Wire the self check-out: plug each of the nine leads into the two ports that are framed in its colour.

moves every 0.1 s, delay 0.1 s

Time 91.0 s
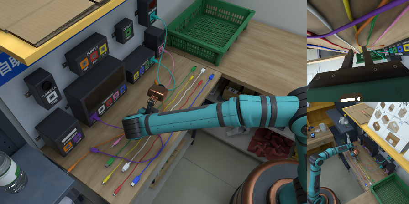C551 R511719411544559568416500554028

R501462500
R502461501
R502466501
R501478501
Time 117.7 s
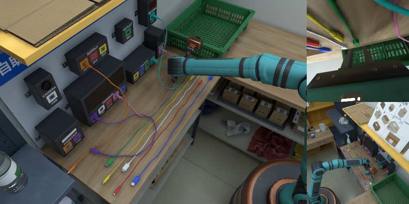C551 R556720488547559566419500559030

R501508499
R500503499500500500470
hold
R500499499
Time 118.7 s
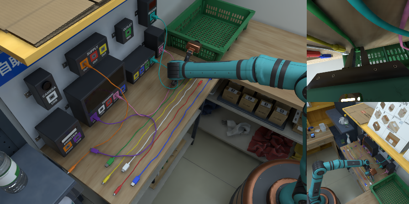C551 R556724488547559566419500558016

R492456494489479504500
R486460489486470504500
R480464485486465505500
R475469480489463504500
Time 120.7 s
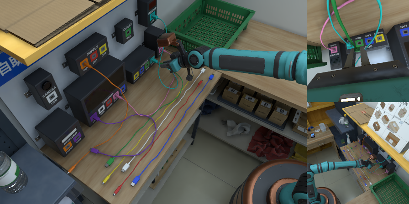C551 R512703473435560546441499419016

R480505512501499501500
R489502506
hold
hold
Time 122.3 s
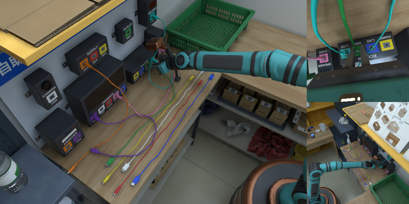C551 R500714482433559546444500417016

R496498501
R497498501
hold
hold
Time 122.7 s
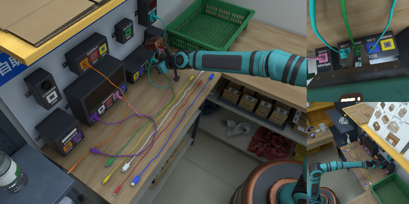C551 R499714482433559546443500418016

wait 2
R498498500
R496498501
R494499502
R493499503
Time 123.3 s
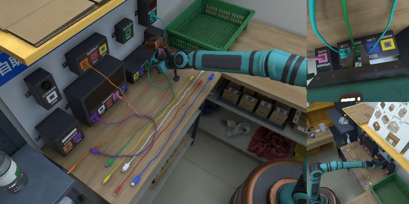C551 R499714483433559546443500417016

R492499504
R490499505
R491499505
hold
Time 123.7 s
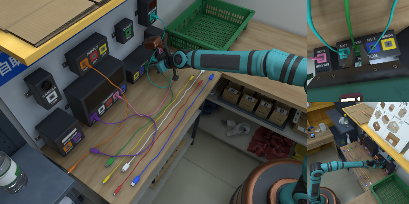C551 R497714484433559545443500417016

hold
hold
R497499501
R500499499
R501499498
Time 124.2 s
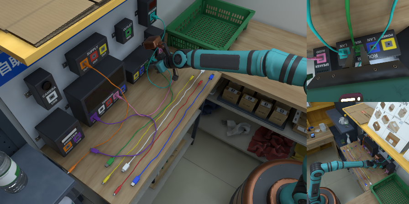C551 R497714484434559545444500417016

R501499498501500501514
R501499498500500500500
hold
R501498498500500500500
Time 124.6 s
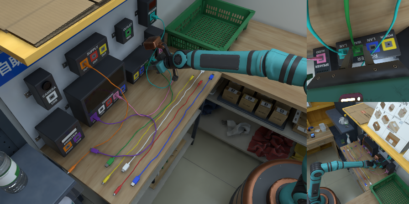C551 R497715483433559546444500417030

R502497498
R504493497
R508488494
R518482488
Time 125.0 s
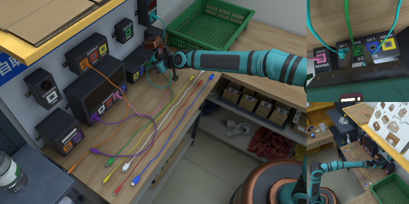C551 R497714483433559546444500417030

R529478480
R543471470500497500500
R553465460500494499500
R555462449500489499500
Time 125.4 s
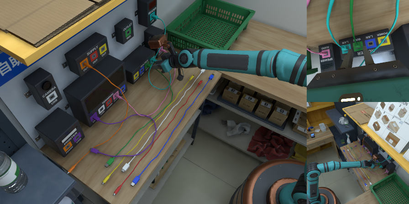C551 R504709479433559545444500417030

R548462438500484499500
R529467427500479498500
R508474419500475498500
R484482415499472498500
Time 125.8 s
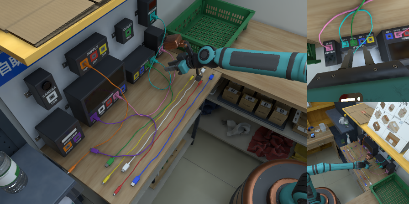C551 R520697462428559536456501410030

R466490415499470498500
R454495416499468498500
R449498418499468498500
R448498418499467498500
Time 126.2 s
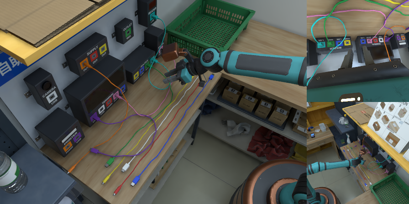C551 R513693437422561514484501401030

R448499419498467499500
R448499419498467500500
R448499419498467500500
R448499419499467501500
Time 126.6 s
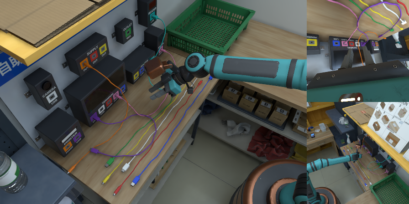C551 R497693412423563487517501401030

R449499419499467501500
R449499419498467502500
R450500420498467502500
R450502420498467503500
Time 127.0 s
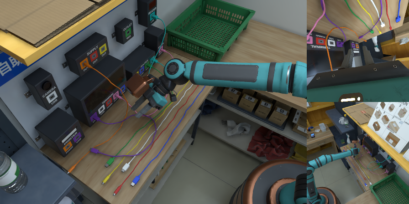C551 R481693388432562462549500413030

R452508422498468503500
R456523429498474502500
R462538439498480501500
R473546458498488500500
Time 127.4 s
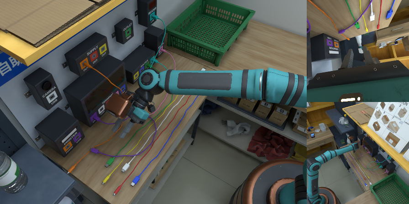C551 R468694368444560443572501431030

R485544475
R494533489
R499521496
R500511499
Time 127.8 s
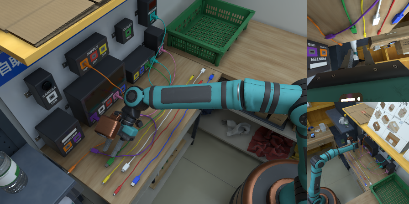C551 R459709354453559434581500442030

hold
hold
hold
hold
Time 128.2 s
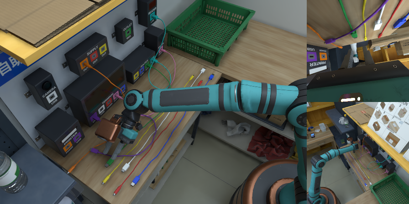C551 R459712354453559434581500442030

hold
hold
R501498501
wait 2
R502510502500500501497
R502521502
R502528502
R501527501500501500500
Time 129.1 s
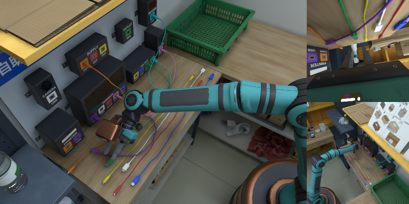C551 R459713354453559434581500442027

R501520500
R501513500
R501507500
R501503500500500500473
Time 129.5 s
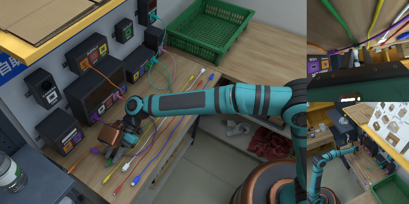C551 R459722355452559435581500441027

hold
hold
hold
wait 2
R502483501
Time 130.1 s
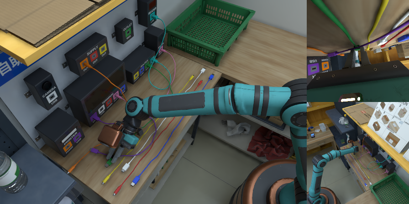C551 R459723355452559435581500441016

R503465503
R508442512501504500500
R513428522503509500500
R520424536504517500500
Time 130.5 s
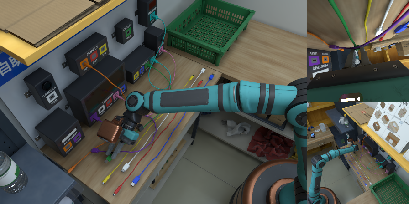C551 R460713356451559436580500440016

R526425547505524500500
R531432558505529499500
R533438565505533499500
R534444572504534499500
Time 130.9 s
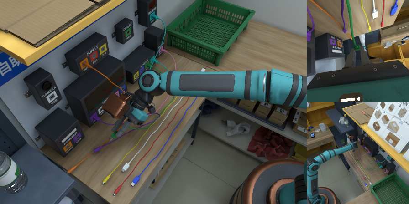C551 R468691370438562452563503423016

R534448575503535499500
R534452580503536500500
R533456582502537500500
R533458584501537501500
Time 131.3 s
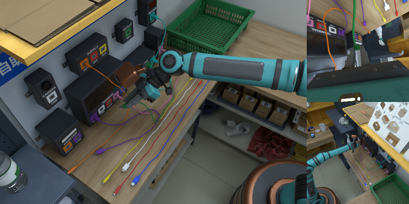C551 R478675393427564478532504405016

R533459585501537501500
R534459586500537502500
R535460586500537503500
R535460586500537504500
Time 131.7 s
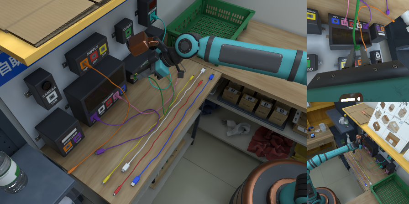C551 R486665415423564504499504400016

R533461586500536505500
R526464589500535505500
R514470590499532505500
R493482587500523504500
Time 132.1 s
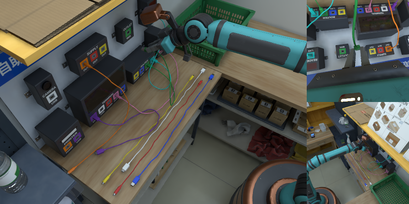C551 R497651445428560534458502409016

R473494580500514502500
R463505563
R462510545
R472508526
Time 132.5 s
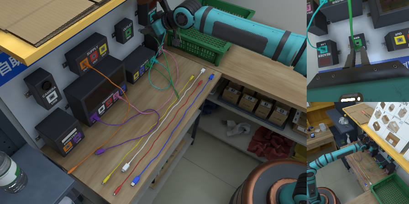C551 R490650469433559545444500417016

R482504513
hold
R496500502
hold
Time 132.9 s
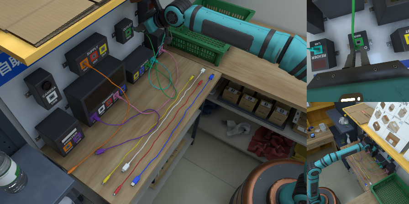C551 R485651474433559546444500417016

hold
hold
hold
hold
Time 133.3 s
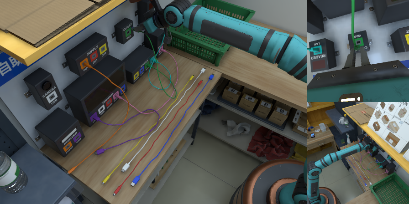C551 R484652474433559546444500417016

hold
R501499498
R500499497
hold
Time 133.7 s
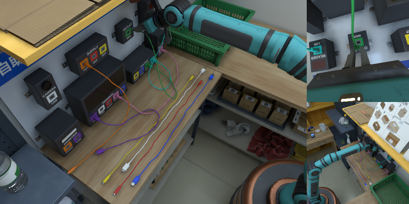C551 R484652474433559546444500417016

hold
hold
R501498499
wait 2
R498507501
R495515503
R493521504
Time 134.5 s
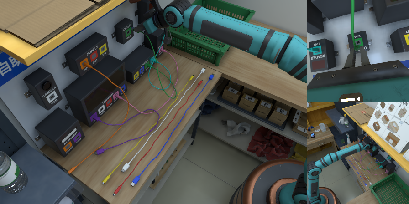C551 R484652474433559546444500417016

R492520504
R494513503
R494506503
R494502503
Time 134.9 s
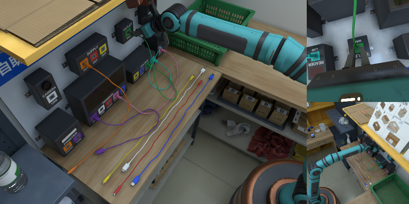C551 R482658475433559546444500417016

R495500503
R495499503
R496499502
R496498502
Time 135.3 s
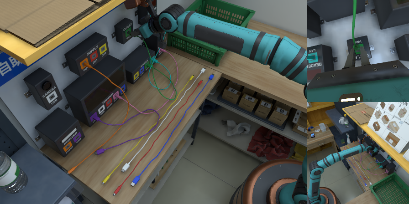C551 R480659476433559546444500417016

R497498501
R498498501
hold
hold
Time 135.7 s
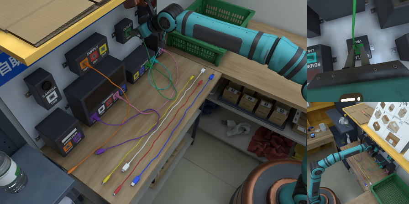C551 R479659477433559545444500417016

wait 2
R499498500
R497498502
R495498503
R493499504
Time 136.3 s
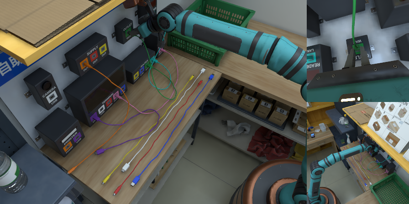C551 R479659477433559545444500417016

R492499505
R491500505
R491501506
hold
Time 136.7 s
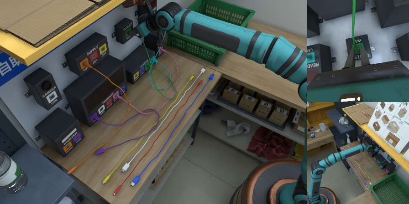C551 R478659478434560545444500417016

hold
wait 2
R498500501
R500498500
R501498499
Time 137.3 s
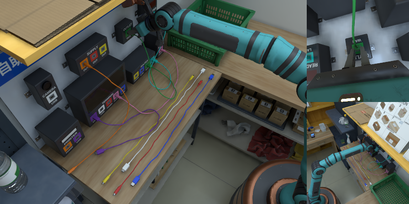C551 R477659478434560545444500417016

R501498499501500501514
hold
hold
hold
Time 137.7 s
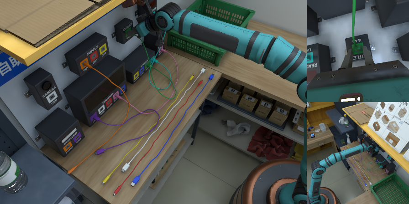C551 R477659479433559546444500417030

R503497498
R504493497
R509489494
R520487486
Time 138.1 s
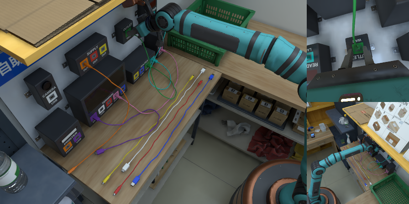C551 R477659478433559546444500417030

R533489477
R548490464500498500500
R558492452500494500497
R557496438500489499500
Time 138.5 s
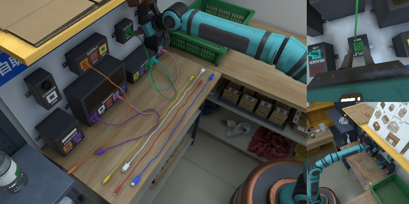C551 R485656473433559546444500417030

R546502426500485498500
R521511418500481498500
R495518415500479498500
R472524417500477498500
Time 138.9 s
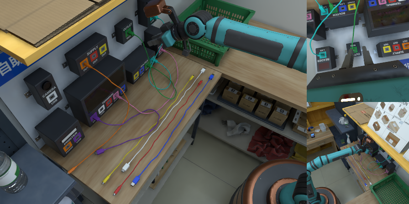C551 R499655456429559539453501412027

R458527419500476499500
R451529421500475499500
R449528422500475500500
R448528422500475500500
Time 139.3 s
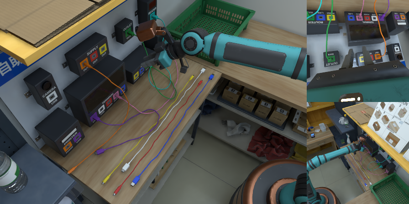C551 R490663428422560519478503403027

R448528421499475500500
R448528421499475501500
R448528422499475501500
R449528423499475502500
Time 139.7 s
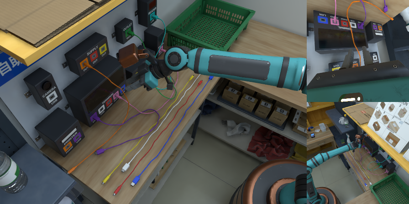C551 R474672405420560499503503400027

R449530423499476502500
R452537426498476502500
R455545431498478501500
R464559443498482500500
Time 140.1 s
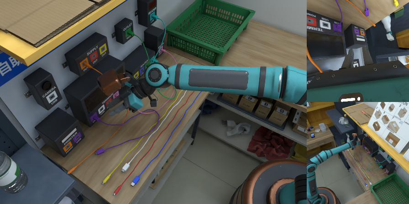C551 R459682382422559479528503404027

R472569456498486499500
R483567473
R491556486
R497537495
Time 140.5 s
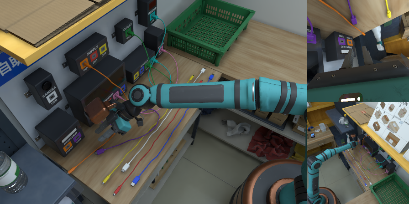C551 R449701367427559465543501410027

R500523498
R501511499
R501504500
hold
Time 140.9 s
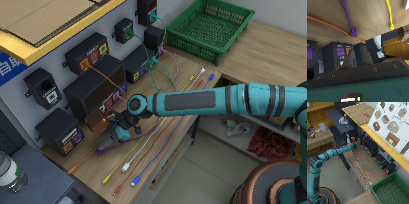C551 R448711365427559464544500410027

hold
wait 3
R502498501
R502498502
hold
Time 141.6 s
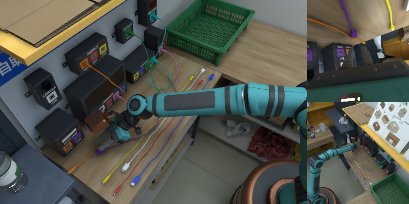C551 R448711365428559464545500410027

R501499501
hold
hold
R501512499
R502524498
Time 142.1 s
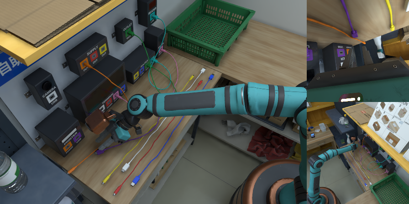C551 R448712366428559464545500410027

R502532498
R501531499
R501523500
R501515500
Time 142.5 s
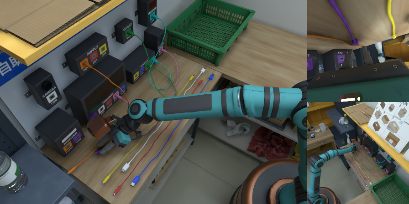C551 R448719365428559464544500410027

R501507500
R501503500500500500473
hold
R501501500
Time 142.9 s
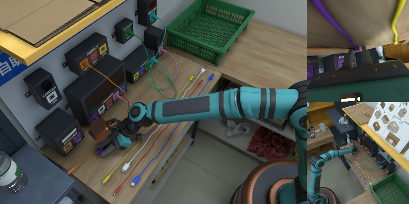C551 R448723365427559464544500410021

hold
hold
hold
hold
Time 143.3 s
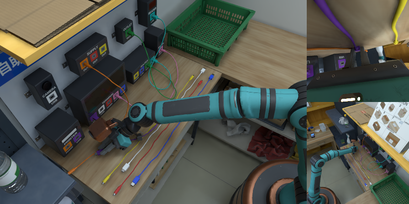C551 R448723365427559464544501410016

hold
hold
R501490500500504499500
R501480501500509498500
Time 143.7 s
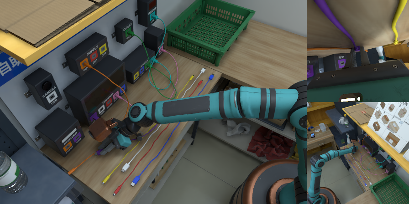C551 R448723365427559464544501410016

R501470503501517496500
R501465504502524496500
R500467505503528496500
R499470504503528498500
